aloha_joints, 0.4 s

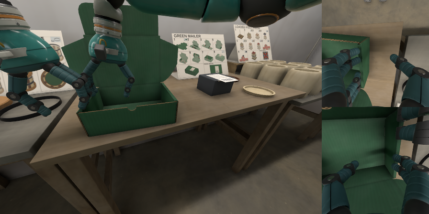R joints 92 28 -60 79 78 -86 -21, 528 47 863, 3 20 -98, 4 98 20, 76, tips 0 -47 146, 12 46 147, -12 45 147. L joints 85 62 -64 111 87 -81 -24, 459 140 863, 1 -14 -99, 2 99 -14, 66, tips 0 42 142, 12 -42 143, -12 -41 143. Torso joints 433. Base. Head -15 31. Camera 189 -24 993, 83 -22 -51, -26 -97 0
[1.490, 1.078, -1.125, 1.933, 1.516, -1.412, -0.418, 0.53, 0.000, 0.042, 0.142, 0.012, -0.042, 0.143, -0.012, -0.041, 0.143, 1.610, 0.484, -1.052, 1.373, 1.353, -1.494, -0.358, 0.60, 0.000, -0.047, 0.146, 0.012, 0.046, 0.147, -0.012, 0.045, 0.147, 0.433, 0.000, 0.000, 0.000, -0.263, 0.542]

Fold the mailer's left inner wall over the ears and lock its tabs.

[1.495, 1.074, -1.154, 1.927, 1.506, -1.392, -0.415, 0.53, 0.000, 0.042, 0.142, 0.012, -0.042, 0.144, -0.012, -0.041, 0.144, 1.624, 0.461, -1.073, 1.348, 1.343, -1.510, -0.369, 0.60, 0.000, -0.047, 0.146, 0.012, 0.045, 0.147, -0.012, 0.047, 0.146, 0.433, 0.000, 0.000, 0.000, -0.261, 0.542]
